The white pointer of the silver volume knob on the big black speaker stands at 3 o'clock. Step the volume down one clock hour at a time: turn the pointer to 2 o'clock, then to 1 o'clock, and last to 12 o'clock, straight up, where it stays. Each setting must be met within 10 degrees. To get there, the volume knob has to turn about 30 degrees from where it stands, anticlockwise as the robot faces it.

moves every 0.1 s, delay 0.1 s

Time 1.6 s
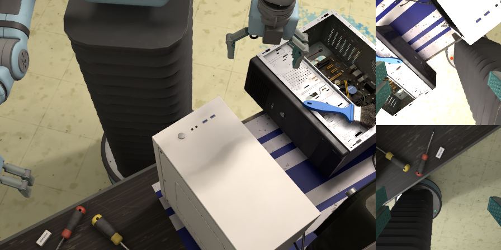C562 R391725331500600500401500511120e397687388 L533681382500600500401500510120e552608437

hold
L506503497499503498500
L516509492496507496500
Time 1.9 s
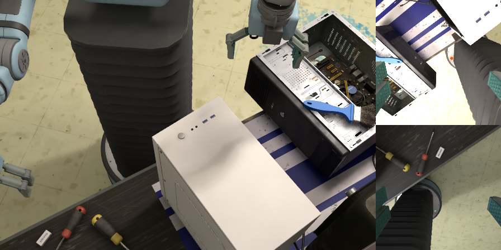C562 R391725331500600500401500511120e397687388 L534682382501600499401501512120e552608437

L525515487494511493500
L530518483492514491500
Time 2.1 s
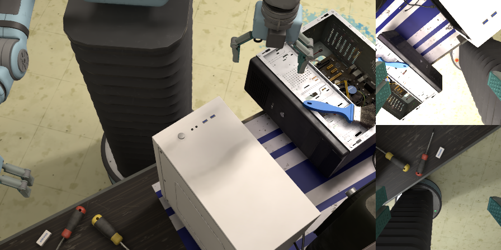C562 R390725331500600500401500511120e397687388 L539685379505600495402506519120e557612436

L531520481492515490500
L529520480491515489500
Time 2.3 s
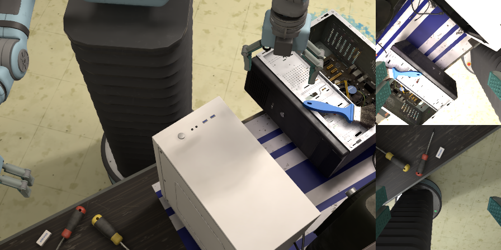C562 R391725331500600500401500511120e397687388 L546689375510599488405513530120e562618435

L526518479491514488500
L524518479491514488500
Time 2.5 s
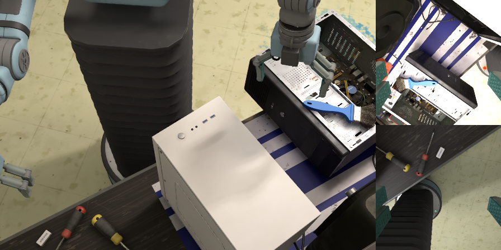C562 R391725331500600500401500511120e397687388 L552693370515597481410522539120e567623434

L523518478491515488500
L521517477490514488500
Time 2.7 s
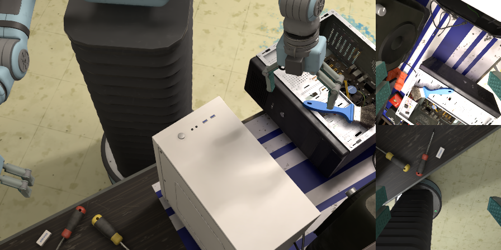C562 R391725331500600500401500511120e397687388 L556697366520594473417531547120e571630433

L520518476490513487500
L520518476490513486500
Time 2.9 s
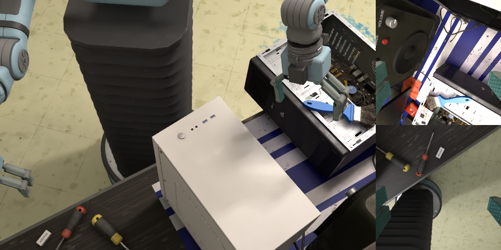C562 R391725331500600500401500511120e397687388 L561701360525590464425541552120e575637432

L518517477490512486500
L516516478489512487460
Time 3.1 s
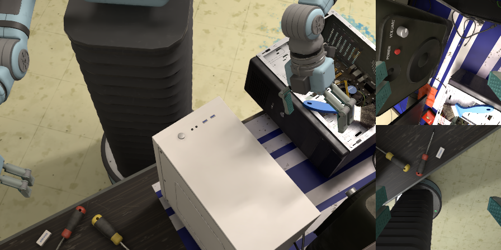C562 R391725331500600500401500511120e397687388 L566706354531583454437554556120e578644431

L514516478489511487460
L514516479489510486460
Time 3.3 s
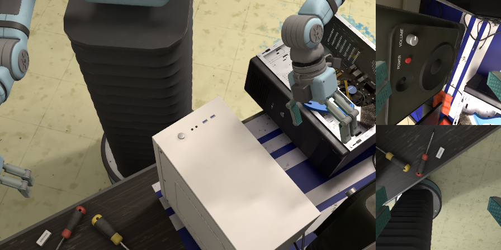C562 R391725331500600500401500511120e397687388 L568709350533578447444561556108e580653432

L513515481489510485460e506551504
L512514482488509485461e504553506
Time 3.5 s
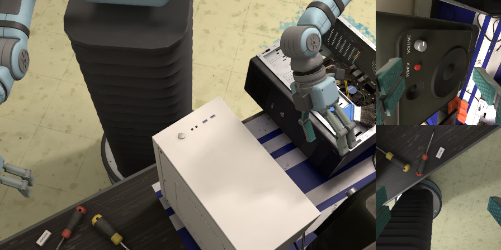C562 R391725331500600500401500511120e397687388 L571712346536570439455571555069e582663432

L512513484487508485500e501537505
L510512487488507485500e499537508
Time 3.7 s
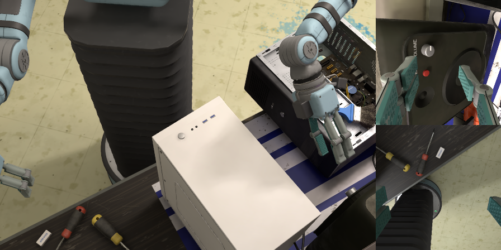C562 R391725331500600500401500511120e397687388 L573715342539560430466580550051e582671433

L508511490488506484500e495547513
L507511493489505484500
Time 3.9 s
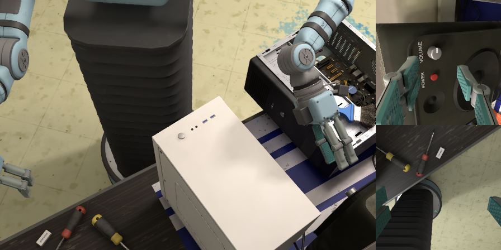C562 R391726331500600500401500511120e397687388 L575717340542550424478587545051e581680436

L506509495489505483500
L505509497489504482500
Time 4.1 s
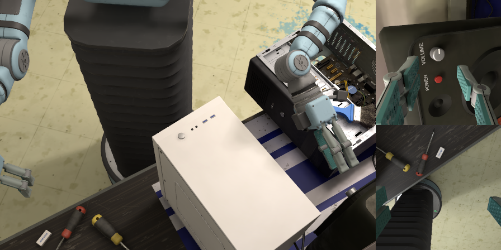C562 R391725331500600500401500511120e397687388 L577720339544535418493593536051e579690438

L503508500490503482500
L501507502491502482500
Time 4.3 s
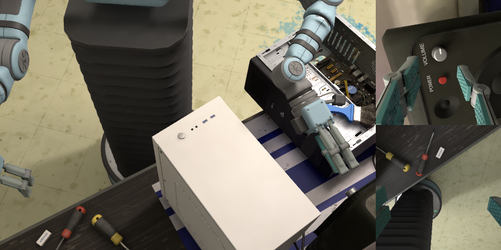C562 R391725331500600500401500511120e397687388 L578721339547524415506595530051e576700442

L498507503493501481500
L495507503494500481500
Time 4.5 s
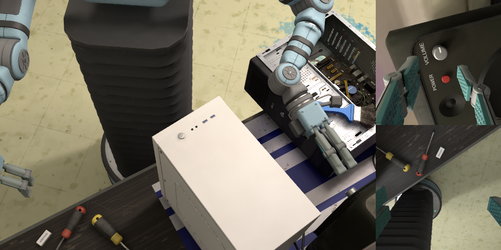C562 R391725331500600500401500511120e397687388 L578722339549515414516595526051e571709445

L494506503495500483500
L494506503497500486500
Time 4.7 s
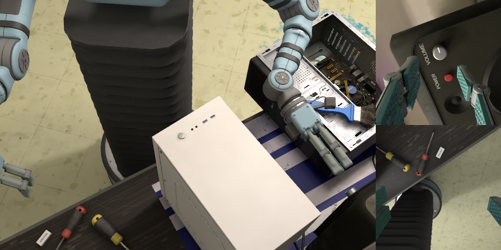C562 R391725331500600500401500511120e397687388 L576724340550506414528593523051e565716447

L495504502499500490500
L498502501
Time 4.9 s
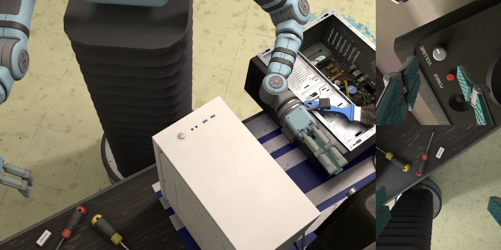C562 R391725331500600500401500511120e397687388 L575725340550501414536591522051e562719448

hold
hold
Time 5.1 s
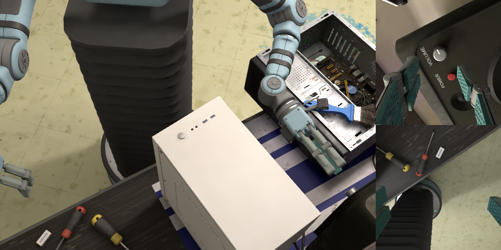C562 R391725331500600500401500511120e397687388 L575725340550500414537591522051e562720448

L501500498
L505501488499500500500
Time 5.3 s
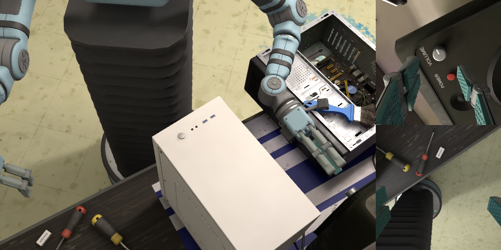C562 R391725331500600500401500511120e397687388 L575725340550500414536591522051e562720447

L509503479
L511503475
